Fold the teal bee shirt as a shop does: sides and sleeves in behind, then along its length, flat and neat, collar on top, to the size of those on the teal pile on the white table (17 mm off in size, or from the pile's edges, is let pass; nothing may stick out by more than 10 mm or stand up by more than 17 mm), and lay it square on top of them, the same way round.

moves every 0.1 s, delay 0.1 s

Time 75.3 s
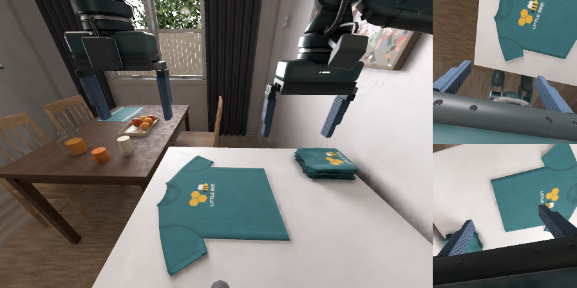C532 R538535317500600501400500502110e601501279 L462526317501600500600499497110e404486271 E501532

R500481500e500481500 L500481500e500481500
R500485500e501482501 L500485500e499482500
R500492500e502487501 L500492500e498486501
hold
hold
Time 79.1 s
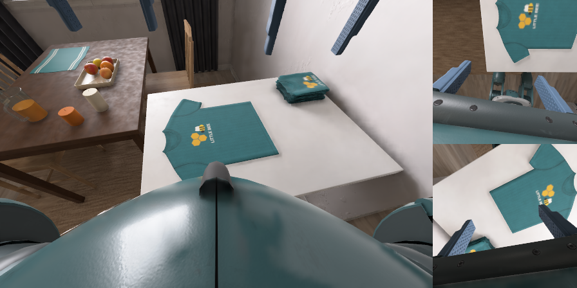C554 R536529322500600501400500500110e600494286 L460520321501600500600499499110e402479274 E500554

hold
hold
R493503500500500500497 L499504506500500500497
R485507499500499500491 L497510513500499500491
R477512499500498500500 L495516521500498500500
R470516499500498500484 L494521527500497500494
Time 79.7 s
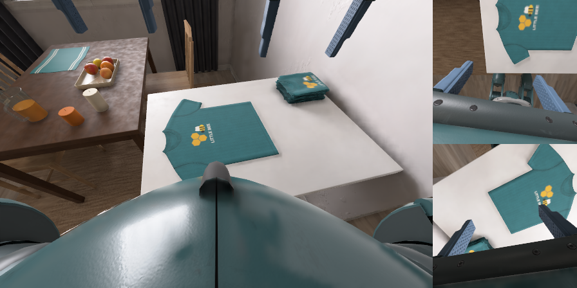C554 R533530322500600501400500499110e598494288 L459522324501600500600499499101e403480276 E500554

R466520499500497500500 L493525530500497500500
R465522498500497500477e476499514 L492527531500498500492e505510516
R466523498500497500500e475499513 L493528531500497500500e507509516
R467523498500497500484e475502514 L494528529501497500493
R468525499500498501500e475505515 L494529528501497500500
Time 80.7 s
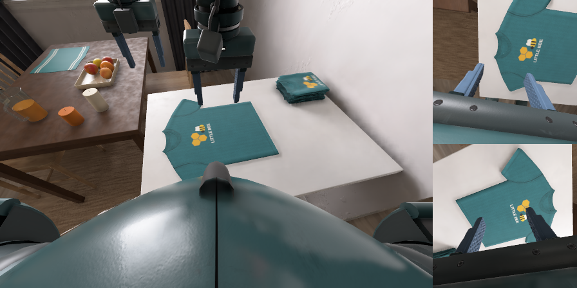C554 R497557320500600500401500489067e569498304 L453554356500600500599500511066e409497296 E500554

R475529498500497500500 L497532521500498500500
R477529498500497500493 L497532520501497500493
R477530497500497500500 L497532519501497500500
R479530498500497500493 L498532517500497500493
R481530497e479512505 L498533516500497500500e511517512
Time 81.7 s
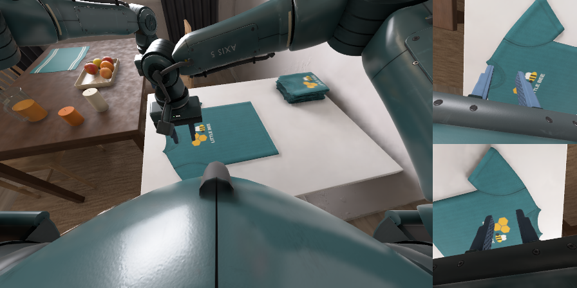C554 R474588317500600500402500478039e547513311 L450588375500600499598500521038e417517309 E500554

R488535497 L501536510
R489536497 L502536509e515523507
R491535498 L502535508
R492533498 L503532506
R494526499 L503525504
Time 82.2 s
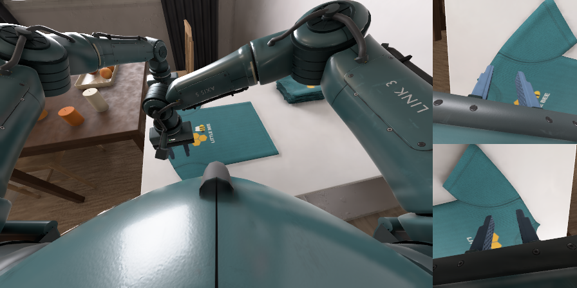C554 R467610316500600500402500478039e536527312 L451610380500600499598500522038e426534314 E500554

R496517499 L501517503
R498508499 L501509501
hold
hold
R500500500
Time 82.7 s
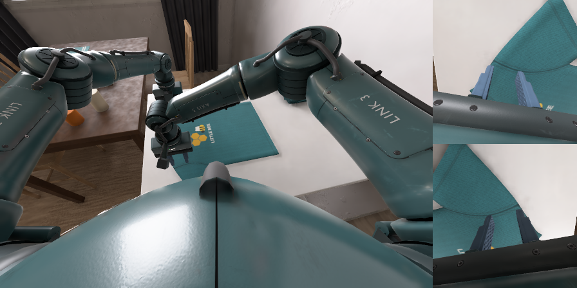C554 R466616315500600500402500478039e534530312 L452617381500600500598500522038e428538314 E500554

hold
R500502500 L500502501
R500505499 L500505501
R499509499e496503499 L501508500
R498510499 L501510500
R499511499 L501512500
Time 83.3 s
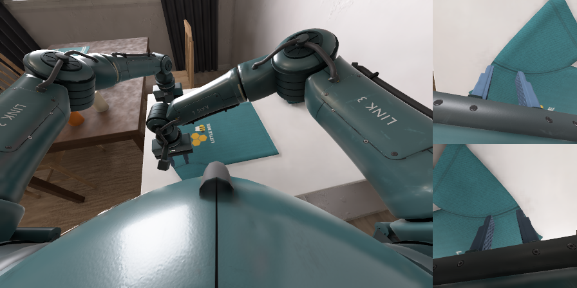C554 R465619315500600500402500478039e533532312 L452619382500600500598500522038e429540314 E500554

R499511499e498511500 L501512500
R499509499e500513501 L500508500
R499506499 L500506500
R500503500
hold
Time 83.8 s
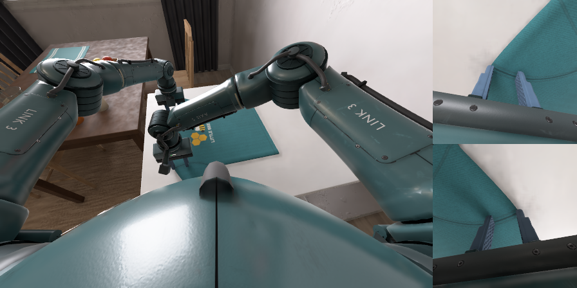C554 R465623314500600500402500478039e533536312 L452623382500600500598500522038e431543314 E500554

hold
R500501500 L500501500
R500502500 L500502500
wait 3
R500502500 L500501500
L500502500
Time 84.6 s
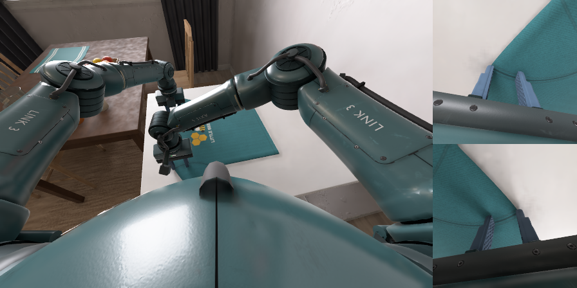C554 R465624314500600500402500478039e533536312 L452624382500600500598500522038e431543314 E500554

R500502500
hold
hold
L500502500
L500503500
hold
hold
R500502500500500500494 L500503500500500501494
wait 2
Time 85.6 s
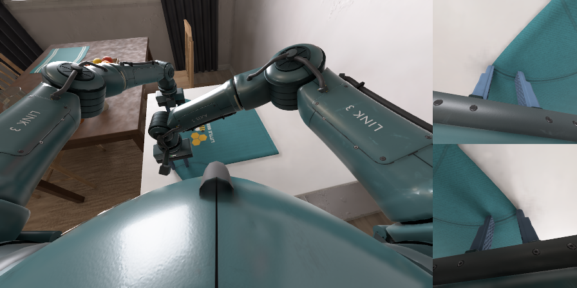C554 R465624315500600500402500478035e532536312 L452624382500600500598500522033e431544314 E500554

hold
R500502500500500500495 L499503500500500500495
hold
hold
hold
R499502500499500500494 L498503499499500501495
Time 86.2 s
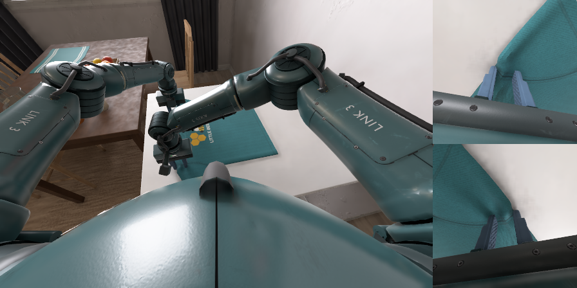C554 R465624315500600501402500478028e532536312 L452624382501600500598499522027e431544314 E500554

hold
L499503500
hold
R500502499500500501496 L499503500500500500495
hold
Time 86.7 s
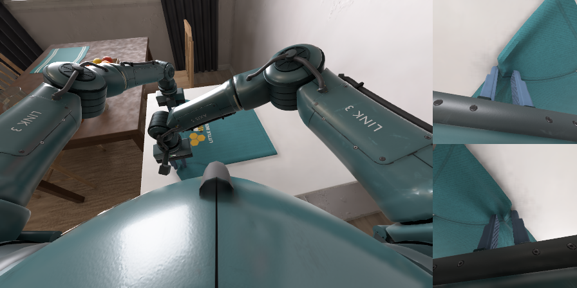C554 R465624315500600500402501478022e532536312 L452624382500600500598500522023e431544314 E500554

R500502500
hold
R500502500499500500494 L499503499500500501494
hold
R499502500500500500500
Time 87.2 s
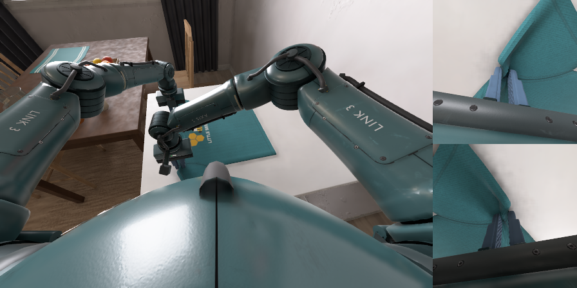C554 R465624315500600500402500478013e533536312 L452624382500600500598500522012e431544314 E500554

L499503500
R500502500500500500494 L499503500499500500494
R500502500500500500494 L499503500499500500494
hold
hold
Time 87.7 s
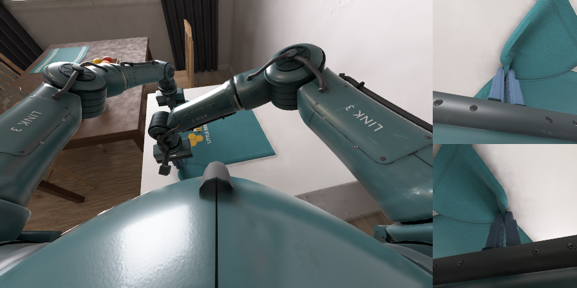C554 R465624315500600501402500478006e532536312 L452624382500600500598500522005e432544314 E500554

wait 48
R501498500 L500498499e499494500
R501492500e505499502 L500493499e496490499
R501485500e507495502 L500484500e494485499
R501480500e506488501 L500478499
R501475501499500501500 L499474499501499501500
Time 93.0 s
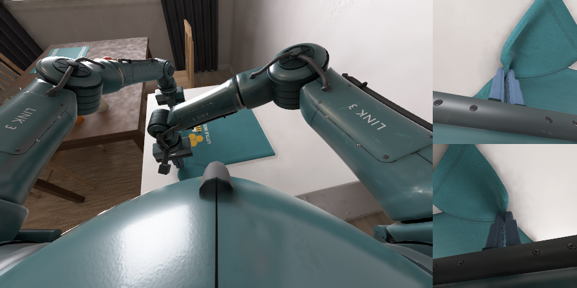C554 R465621314500600500402500478005e534535312 L452621381500600500598500522004e430541314 E500554

R500474500499500503500 L499473498500499502500
R500473500499500504500 L500472498500500503500
R500473499499500505500 L500472498500501503500
R499474498499500505500 L499473497500500503500
R499474498498500505500 L499473497500500503500
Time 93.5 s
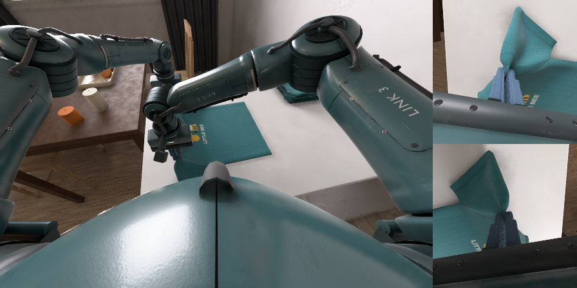C554 R466605314493600499403493478005e541526313 L452604380496600500598504522004e426528313 E500554

R499473497498500505500 L498472496500500503500
R498473496499500505500 L497472496500500503500
R497473496499500505500 L497473495501500503500
R497474496498500505500 L497473495500500504500
R497473495498500505500 L497473495500500504500
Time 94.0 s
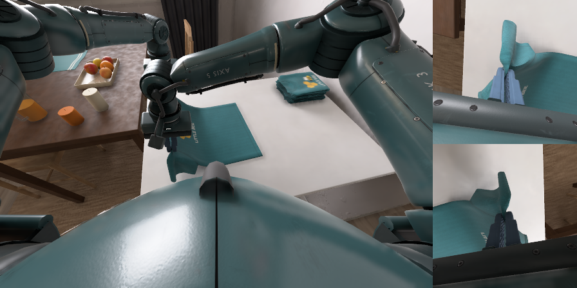C554 R465590312484599497404483478005e548520313 L451589378490599501597510522004e423518311 E500554

R497473495499500505500 L496473495500500503500
R496473494499500505500 L495472494500500503500
R496473493499500505500e508488498 L495473493500500503500
R496473493499500505500e507489498 L495473493500500504500
R495473492499500506500e506491498 L494473492500501504500
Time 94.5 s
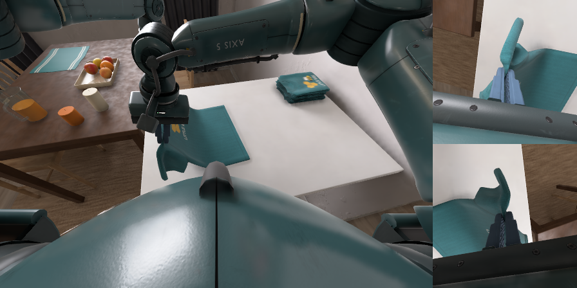C554 R463575309474596495406474479005e552515312 L448575374483599502596516522004e421510308 E500554

R494473492498500505500e506490497 L494474492500500503500
R494472492498500505500 L493473492500500503500
R494473491499500505500 L493473492500500503500
R494474490499500505500 L493474492501500503500
R493475490498500505500 L493476492501500503500
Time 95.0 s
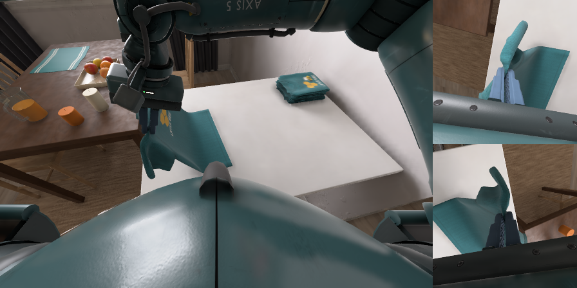C554 R460560304465593492409464479005e555509311 L445560370478597502595521522004e418502304 E500554

R493476491499500505500 L493477492500500503500
R494482494499500504500 L495482494500500503500e500488494
R496488495 L497488495
R498494497 L499495497
L499499500
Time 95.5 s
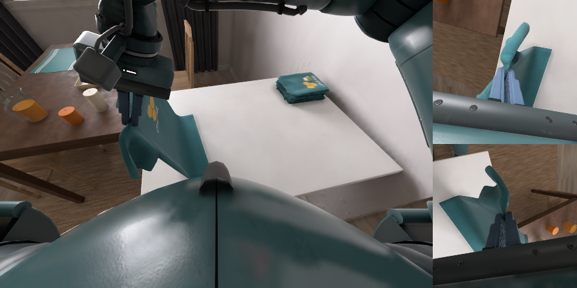C554 R457550300459591491412458480005e554507310 L442550366473596503594525522004e417497301 E500554

hold
R500500500500500501500
R500500500
hold
hold
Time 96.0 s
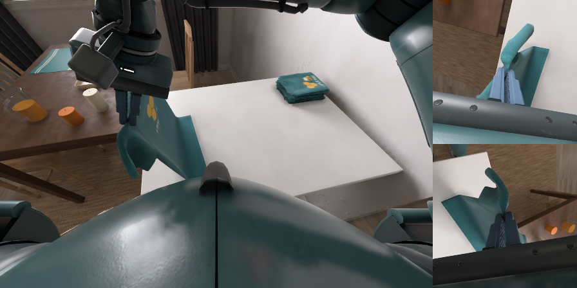C554 R457550300458590491412457480005e555507310 L442550367473596503594525522004e417497301 E500554

hold
hold
hold
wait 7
R500494499500500501500 L500494499500500501500
R499488498499500502500 L499488498500501502500
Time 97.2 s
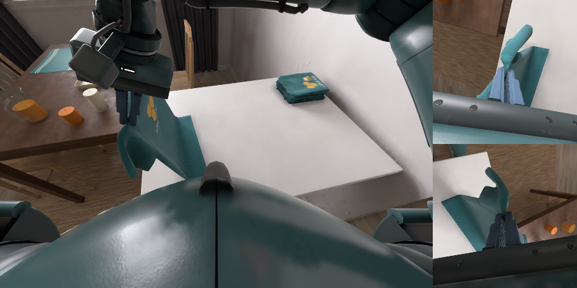C554 R457549300458590491412457480005e555507310 L442549366473596503594526522004e418497301 E500554

R498482497499500504500 L498481497501501503500
R497477496499500505500 L497477496501500504500
R495475495499500506500 L495475495501500505500
R493475495498500507500 L493475494501501505500
R491477494498500507500 L492477494501501505500e503487491
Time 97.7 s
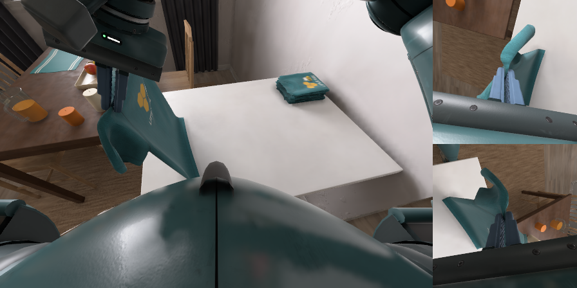C554 R455537298449585489417448481005e556505309 L440537364466594505592533521004e418492298 E500554

R490480494498500507500 L491480495501501505500
R489484495498500507500 L490483495501501505500
R489488495499500507500 L488488495501501505500
R488493495499500507500 L487493496501500505500
R486496495498500507500 L486497495500500505500
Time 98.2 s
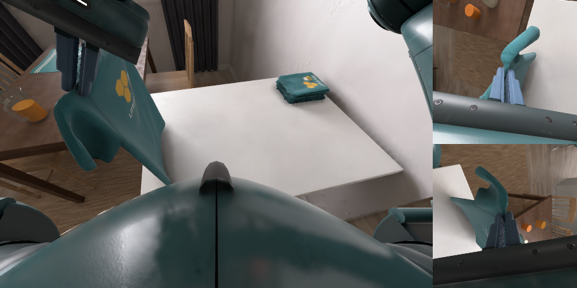C554 R450529295440579487423438482005e556505309 L434529361458590507589540520004e418488294 E500554

R482499495498500506500e492503501 L482499495500500504500
R477501494499500506500e488501500 L477501494499500503500
R474503493499500506500 L474502493499500503500
R473504494499500506500 L474503493499500503500
R477504495499500507500 L477504494499500503500
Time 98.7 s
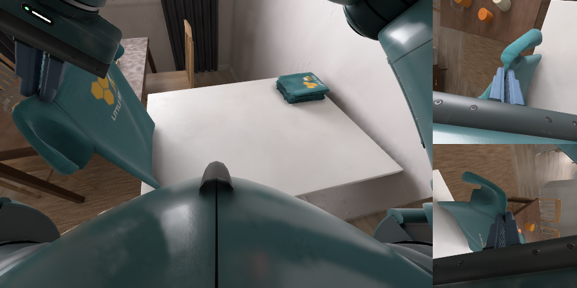C554 R436530292430570484432428484005e548507310 L422530358451587506586547520004e410487290 E500554

R481504495499500506500 L481504495499500503500
R489506497499500505500 L489506497499500502500e496499496
R496508499499501503500 L496508499499499502500e501500500
R500511500 L500511500498499501500e501503504
R501515500 L500516500497499500500
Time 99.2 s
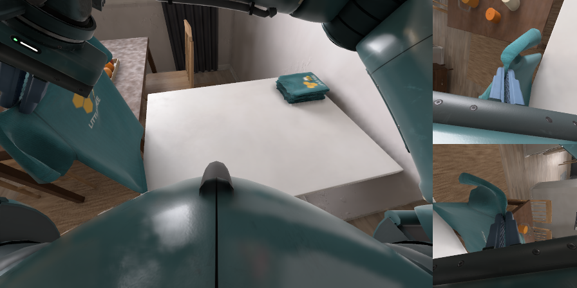C554 R431534290425564484437423486005e546511310 L416534356448585504584550519004e407488289 E500554

R500521500 L500521500497499499500
R500524500 L500524501498499499500
R500525499 L500525500498498499500
R501524500 L500523500
R501519500 L500519500499499500500
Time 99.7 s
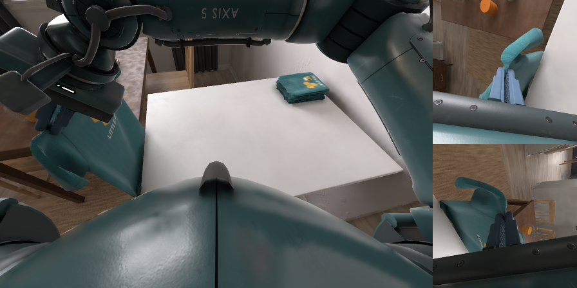C554 R431546290425564484437423486005e546516312 L416546357449586499584550519004e406493292 E500554

R500514500 L500514500
R500507499 L500507500499500500500
hold
hold
hold
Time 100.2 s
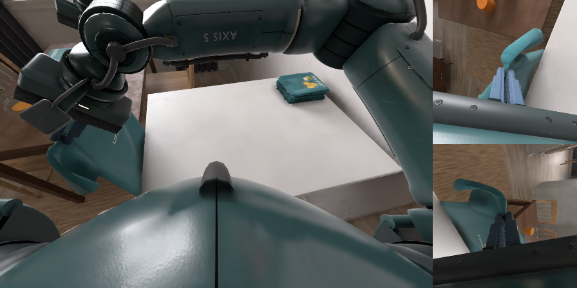C554 R431550290425564484437423486005e546517312 L416550357449586497584550519004e406495294 E500554

R504500501500499498500 L504500501500500499500e504497500
R509501502501499497500 L509501502500500497500
R514502504501500495500 L515501503501500496500
R518502504502500492500 L518503504501500495500
R521503504502500491500 L520504505501500495500
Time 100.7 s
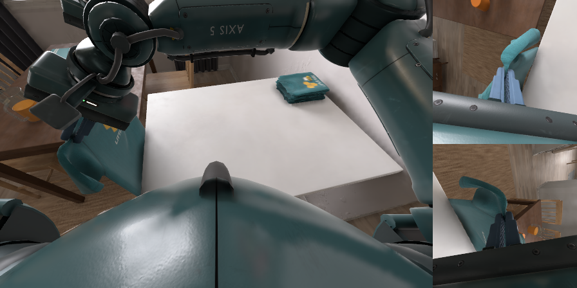C554 R437551292431570484431429484005e549516312 L422551358454589498587545519004e408495295 E500554

R522504504502500491500e509488497 L522505506500499495500
R522505505502500490500 L522505506500499494500
R522506505502500490500 L521506505501500494500
R521507505502500490500 L521506505501500494500
R520507504502500490500 L520507505501500494500e507502505
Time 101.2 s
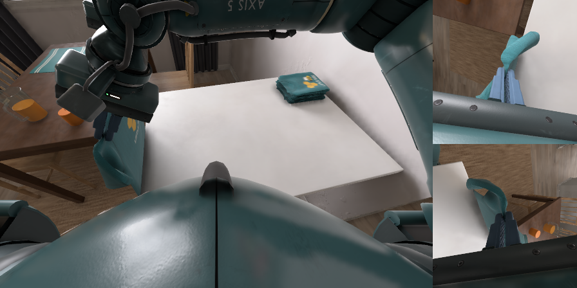C554 R447553294443581487421441482005e553511311 L432553360463593498591537520004e412497298 E500554

R520508504502500490500 L521508505501500493500e507502505
R520508504502500490500 L520508504501500494500
R519508504502500491500 L519508504500500495500
R519508504502500491500 L518509505500499495500
R519509504502500492500 L518509505500499495500
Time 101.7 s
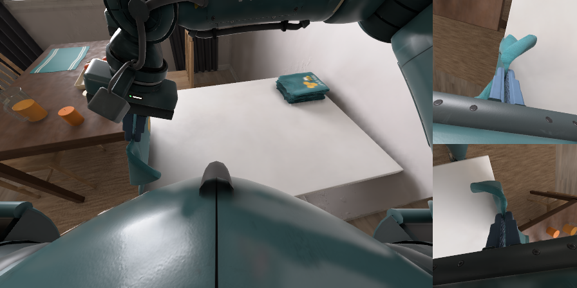C554 R459558296460591491411459480005e556507310 L444558363474597499594526521004e416500302 E500554

R518511504501500493500 L518510504500500496500
R518512504501500493500 L518512504500500497500
R518513504501500493500 L518513504500500496500
R517513504502500494500 L517513504500500496500
R516515503502500493495 L516514504500500496500
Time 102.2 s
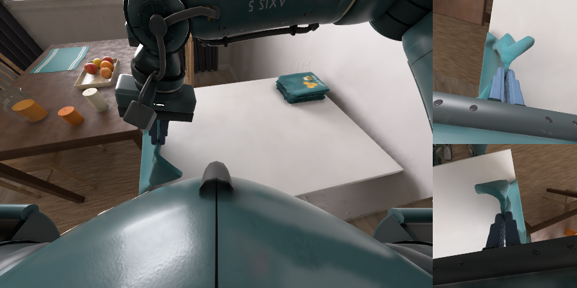C554 R469565299472596494407471479005e559507310 L454565365481598498596519522004e420504306 E500554

R516516503501500493500 L516516504500500497500e509506505
R516516503501499493500 L516517504500500497500
R516517503501500493500e501497499 L516517504500500496500
R515517503502500494500e501498499 L515517503500500496500
R514517503502500494500 L514517503500500497500
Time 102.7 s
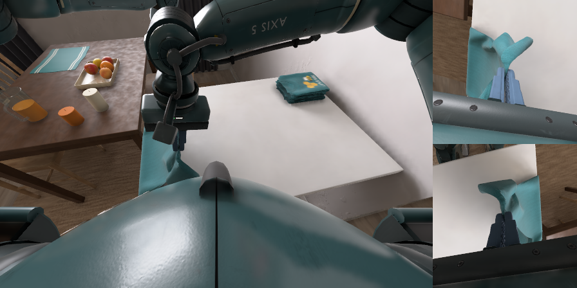C554 R477573300483598496404483478003e560507310 L462573367487599498597513522004e424508308 E500554

R513516503501500494500 L512516503500500497500
R510512502501500495500 L509513502
R506509501 L506509501500500498500
R503504500500500498500
L501501501
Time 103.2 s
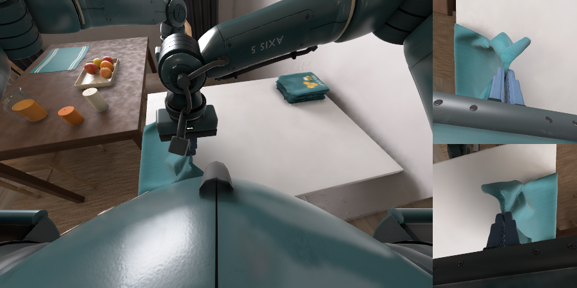C554 R482580302491600498403491478003e560508310 L467580368492600498597509522004e427513310 E500554

hold
R500500500 L500500500
hold
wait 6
B501495500
B503487500
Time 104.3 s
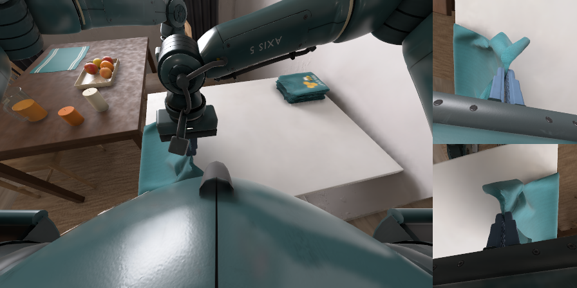C554 R482580302492600498403491478003e560508310 L467580368492600498597509522004e427513311 E500554

B505479500
B506475500
B506474500
B505477500
B503484500
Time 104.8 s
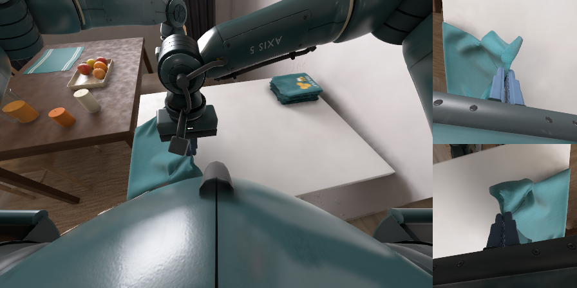C554 R482580302492600498403491478003e560508310 L467580368492600498597509522004e427513310 E500554

B501493500
hold
hold
R501503501 L501503500 B500499500
R503506502 L504506500501500499500
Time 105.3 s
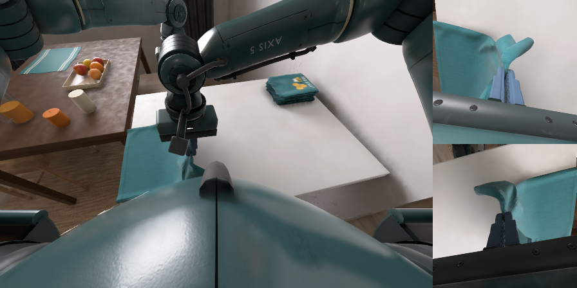C554 R482580302492600498403492478003e560508310 L467580368492600498597509522004e427513311 E500554

R505510502 L506510500502500499500
R506513502 L506513500503500498500
R507515503 L507516500503500498500
R507516504 L508516500503500498500
R507516504 L508516500503500498500
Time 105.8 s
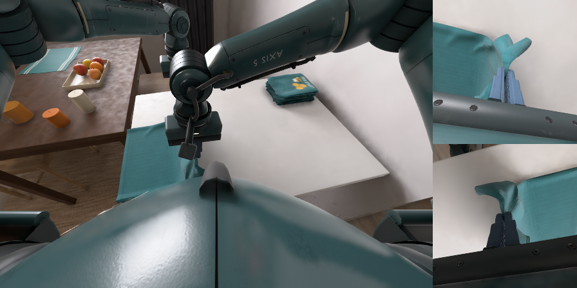C554 R485587303492600498403491478003e562512311 L470587369494600502597505522004e426516311 E500554

R508516503 L508516500503500498500
R508516503 L508517500504500498500
R508517503 L509517500503500498500e502504501
R507517503 L508517500502500498500
R508517503 L508516501
